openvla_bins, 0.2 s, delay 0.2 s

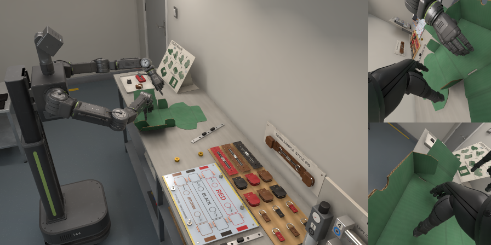R -244 -48 2055, -1 85 53, 0 -53 85, 81, tips 12 -11 103, 18 89 104, 3 90 105, -10 90 102, -24 88 86. L -165 -213 2117, 30 71 64, -44 -50 75, 43, tips 18 -7 107, 15 -90 103, 5 -35 60, -8 -33 53, -18 -32 47. Base. Camera 1947, 1 -83 -55

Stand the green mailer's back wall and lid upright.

128 128 128 128 128 128 255 128 128 128 128 128 128 128 128 128 128 128 128 128 128 128 128 128 128 128 128 128 192 128 128 128 128 128 128 128 128 128 128 128 128 128 128 128 128 128 128
